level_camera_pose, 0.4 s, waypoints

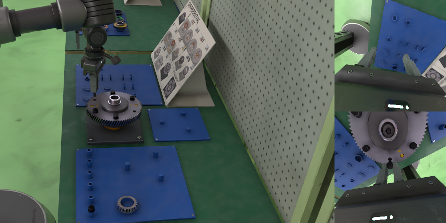R -188 846 1406, 0 100 0, -18 0 -98, 16. L -252 827 1701, 0 100 0, 98 0 21, 75. Base. Camera 987, 5 55 83, 100 -9 0
R453712602500600500482500402016 L437707675500600500598500521075 B500500500

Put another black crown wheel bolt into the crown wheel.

R453714602500600500482500402000 L437707675500600499598500521075
